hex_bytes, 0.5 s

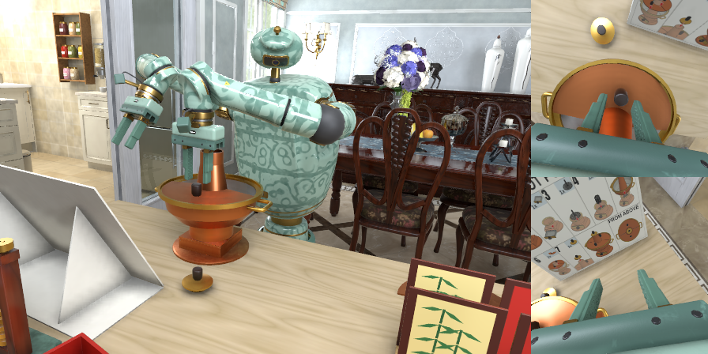R -355 191 925, -37 82 -44, -76 0 65, 55. L -146 241 813, -2 100 3, -92 -3 39, 39. Base. Camera 1234, 1 28 96, 100 -5 0

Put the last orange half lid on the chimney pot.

8008008008008008007F77A82797B4810802855A23800800800
